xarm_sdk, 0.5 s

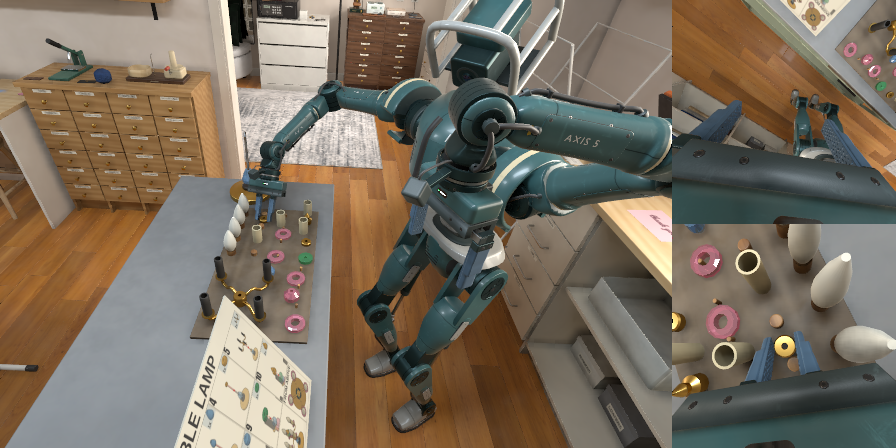R 480 -301 25, 30 42 -86, 81 -59 0, 28. L 370 348 402, 0 0 -100, 0 -100 0, 110. Base. Camera 688 653 763, -34 -71 -62, -92 40 5
right.set_servo_cartesian([480.3, -300.7, 25.3, -179.7, -31.2, 53.5])
right.set_gripper_position(219)
left.set_servo_cartesian([370.0, 348.3, 401.6, -180.0, 0.0, 0.1])
left.set_gripper_position(850)
base.move(0.0, 0.0, 0.0)

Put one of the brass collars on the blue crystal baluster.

right.set_servo_cartesian([478.4, -310.2, 89.3, -179.8, -31.2, 51.3])
right.set_gripper_position(0)
base.move(0.0, 0.1, 0.0)
